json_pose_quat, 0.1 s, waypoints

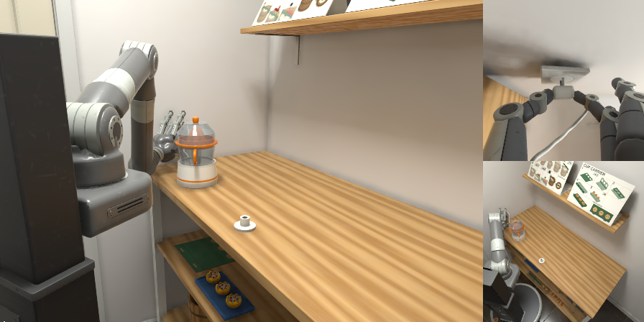R 741 320 128, 96 15 22, -22 2 97, 33, tips 0 -29 175, 30 95 176, 0 28 177, -30 95 176. Camera -436 -673 434, 83 49 -26, 51 -86 1
{"arm": {"position": [0.741, 0.320, 0.128], "rotation": [0.525, 0.394, 0.486, 0.577], "gripper": 0.033, "thumb": [0.000, -0.029, 0.175], "index": [0.030, 0.095, 0.176], "middle": [0.000, 0.028, 0.177], "ring": [-0.030, 0.095, 0.176]}}

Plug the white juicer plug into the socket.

{"arm": {"position": [0.744, 0.326, 0.129], "rotation": [0.524, 0.394, 0.488, 0.577], "gripper": 0.020, "thumb": [0.000, 0.001, 0.162], "middle": [0.000, -0.020, 0.153]}}
